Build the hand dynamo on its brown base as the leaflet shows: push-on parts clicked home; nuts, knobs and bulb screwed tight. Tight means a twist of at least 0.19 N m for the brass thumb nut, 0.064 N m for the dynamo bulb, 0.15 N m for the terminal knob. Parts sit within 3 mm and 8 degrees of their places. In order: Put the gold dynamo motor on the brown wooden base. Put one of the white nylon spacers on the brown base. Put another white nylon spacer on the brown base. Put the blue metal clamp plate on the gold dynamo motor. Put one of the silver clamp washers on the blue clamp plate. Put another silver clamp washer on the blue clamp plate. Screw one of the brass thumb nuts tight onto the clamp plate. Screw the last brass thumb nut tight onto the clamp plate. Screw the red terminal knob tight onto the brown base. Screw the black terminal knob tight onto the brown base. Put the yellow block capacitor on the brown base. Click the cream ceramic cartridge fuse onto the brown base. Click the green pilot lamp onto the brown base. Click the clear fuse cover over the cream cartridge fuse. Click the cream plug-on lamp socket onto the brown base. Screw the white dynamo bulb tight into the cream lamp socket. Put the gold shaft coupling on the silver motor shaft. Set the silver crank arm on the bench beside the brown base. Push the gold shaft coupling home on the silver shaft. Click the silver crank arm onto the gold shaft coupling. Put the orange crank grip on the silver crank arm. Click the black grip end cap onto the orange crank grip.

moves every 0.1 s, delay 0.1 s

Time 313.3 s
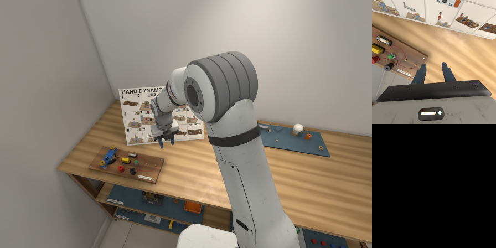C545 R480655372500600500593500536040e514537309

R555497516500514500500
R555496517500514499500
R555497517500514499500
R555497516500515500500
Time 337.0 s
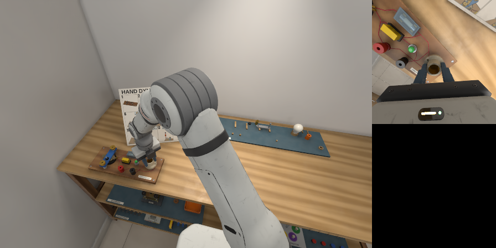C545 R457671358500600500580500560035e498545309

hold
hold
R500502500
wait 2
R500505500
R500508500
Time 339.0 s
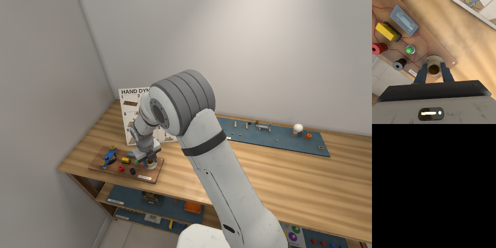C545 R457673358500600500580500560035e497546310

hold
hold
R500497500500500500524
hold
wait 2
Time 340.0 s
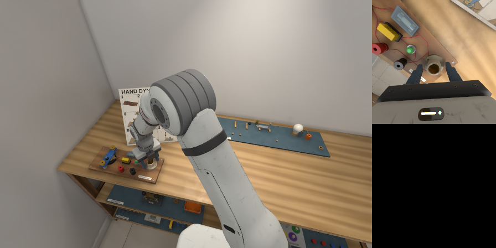C545 R457673358500600500580500560059e497546310

R502474500
R505463501500501500500
R515459504500502500500
R530462509500503500500
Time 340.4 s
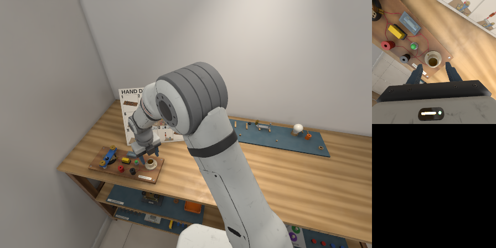C545 R459661358500600501581500559059e501541306

R545470512500504500500
R553480514500506500500
R556488515500506500500
R556493515500506500500
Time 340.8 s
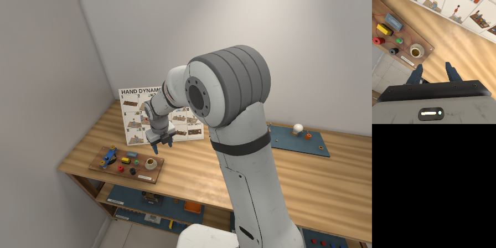C545 R477650363499600501584500554059e512533302

R557495516501506499500
R557497515501506499500
R557498515501505499500
R557498515501506500500
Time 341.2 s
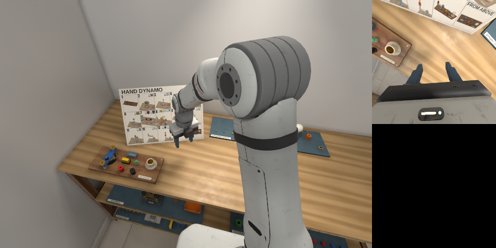C545 R500648369500600502588500547059e524530302

R557498515501506500500
R557498515500506500500
R557499515500506499500
R557500516501506499500
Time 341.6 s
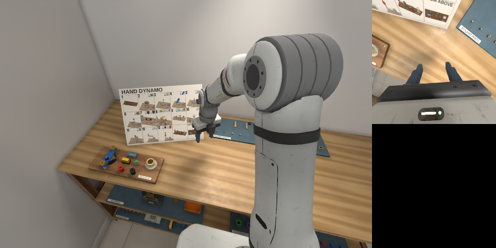C545 R523648375499600502592500539059e534529304

R557500515501506499500
R557500515501506500500
R557500515501506500500
R557500515501505499500
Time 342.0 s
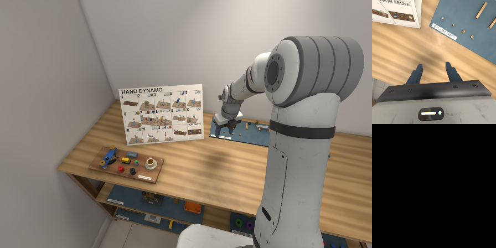C545 R546648381499600503595500531059e543530307

R557500515500505499500
R557501515500506500500
R557501515501506500500
R557501515501506500500
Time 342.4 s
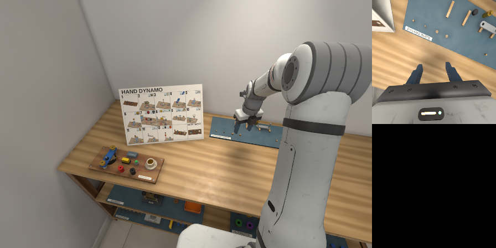C545 R570648387499600503597500524059e554534312

R556500515501506499500
R557501515501506500500
R557501515501506500500
R557501514501506500500
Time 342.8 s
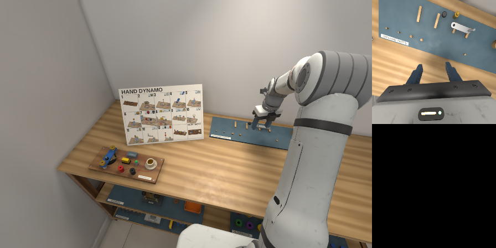C545 R593648393500600505599500516059e565540316

R557501515501506499500
R557502515500506500500
R557502515500506500500
R557503515501506500500
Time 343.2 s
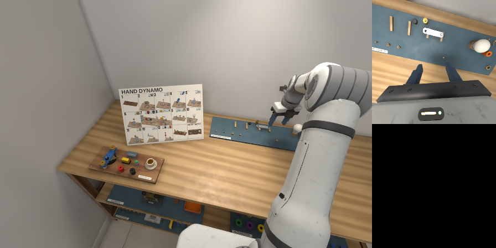C545 R616649399500600505600500507059e576549321

R556503515501506499500
R556504515501506500500
R555507515501505500500
R552511514501505500500
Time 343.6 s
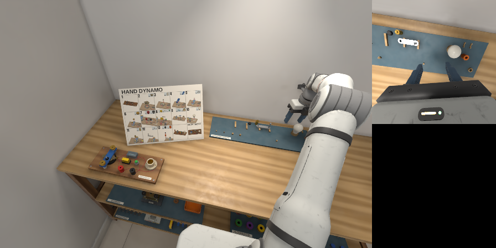C545 R639650406500600506600500499059e589564327

R541514511501504499500
R526516507501503499500
R512512504
R504505501
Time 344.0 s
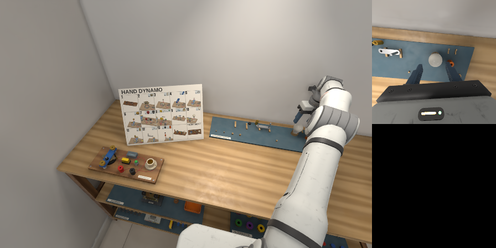C545 R653656409500600506600500494059e599583331

hold
hold
hold
R500500500
hold
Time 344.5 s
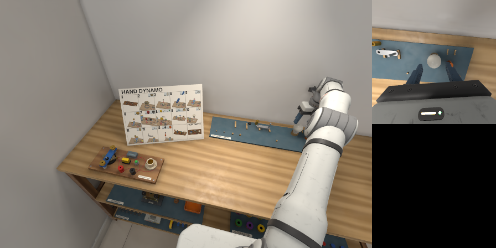C545 R654657409501600507600500494059e600585331

hold
R500504500
R500510501
R500516501
R500520501
R500521500
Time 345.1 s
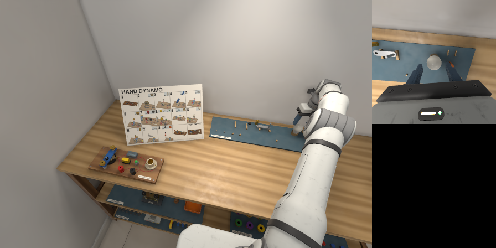C545 R654660410501600507600500494059e600587332

R500519500
R500515499
R500511499
hold
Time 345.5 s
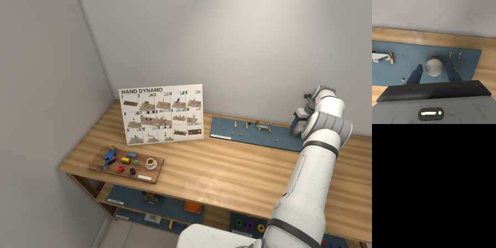C545 R654668410501600507600500494059e600590332

R500501500
hold
R500500500
hold
R500500500500500500496
hold
